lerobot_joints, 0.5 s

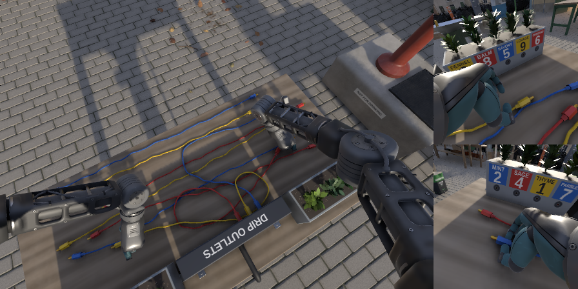R joints 59 24 -96 46 69 -98 -160, 507 -367 -3, 11 -37 -92, -96 -28 0, 4, tips 18 33 106, 18 58 107, 6 45 63, -10 43 56. L joints 76 43 -125 106 97 -82 -105, 257 275 46, -5 39 -92, 100 8 -1, 14, tips 17 -27 106, 17 -68 108, 6 -44 75, -10 -40 66. Torso joints 453. Base. Camera 217 -11 793, 39 -8 -92, -19 -98 0
{"right_j1.pos": 59.3, "right_j2.pos": 24.0, "right_j3.pos": -96.1, "right_j4.pos": 45.7, "right_j5.pos": 69.4, "right_j6.pos": -98.1, "right_j7.pos": -160.1, "right_grip.pos": 4, "right_thumb_x.pos": 18.5, "right_thumb_y.pos": 33.2, "right_thumb_z.pos": 106.3, "right_index_x.pos": 18.3, "right_index_y.pos": 58.3, "right_index_z.pos": 107.4, "right_middle_x.pos": 6.5, "right_middle_y.pos": 45.1, "right_middle_z.pos": 63.1, "right_ring_x.pos": -10.0, "right_ring_y.pos": 43.5, "right_ring_z.pos": 55.9, "left_j1.pos": 76.0, "left_j2.pos": 42.5, "left_j3.pos": -125.4, "left_j4.pos": 106.3, "left_j5.pos": 96.7, "left_j6.pos": -82.2, "left_j7.pos": -104.9, "left_grip.pos": 15, "left_thumb_x.pos": 17.1, "left_thumb_y.pos": -26.7, "left_thumb_z.pos": 106.5, "left_index_x.pos": 17.1, "left_index_y.pos": -68.1, "left_index_z.pos": 107.8, "left_middle_x.pos": 6.0, "left_middle_y.pos": -43.9, "left_middle_z.pos": 74.7, "left_ring_x.pos": -10.0, "left_ring_y.pos": -39.9, "left_ring_z.pos": 66.1, "t1.pos": 452.6, "forward.pos": 0.0, "left.pos": 0.0, "turn_left.pos": 0.0}

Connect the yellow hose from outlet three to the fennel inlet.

{"right_j1.pos": 59.9, "right_j2.pos": 24.6, "right_j3.pos": -96.5, "right_j4.pos": 47.1, "right_j5.pos": 69.9, "right_j6.pos": -98.6, "right_j7.pos": -159.4, "right_grip.pos": 0, "right_thumb_x.pos": 18.9, "right_thumb_y.pos": 41.4, "right_thumb_z.pos": 101.8, "right_index_x.pos": 19.7, "right_index_y.pos": 51.4, "right_index_z.pos": 104.9, "right_middle_x.pos": 6.5, "right_middle_y.pos": 44.3, "right_middle_z.pos": 63.9, "right_ring_x.pos": -10.0, "right_ring_y.pos": 43.5, "right_ring_z.pos": 55.9, "left_j1.pos": 75.8, "left_j2.pos": 42.6, "left_j3.pos": -125.7, "left_j4.pos": 106.4, "left_j5.pos": 96.0, "left_j6.pos": -82.3, "left_j7.pos": -105.4, "left_grip.pos": 15, "left_thumb_x.pos": 16.5, "left_thumb_y.pos": -26.4, "left_thumb_z.pos": 105.6, "left_index_x.pos": 16.9, "left_index_y.pos": -68.2, "left_index_z.pos": 107.8, "left_middle_x.pos": 6.0, "left_middle_y.pos": -43.9, "left_middle_z.pos": 75.1, "left_ring_x.pos": -10.0, "left_ring_y.pos": -39.9, "left_ring_z.pos": 66.2, "t1.pos": 453.2, "forward.pos": -0.2, "left.pos": -0.1, "turn_left.pos": 0.0}
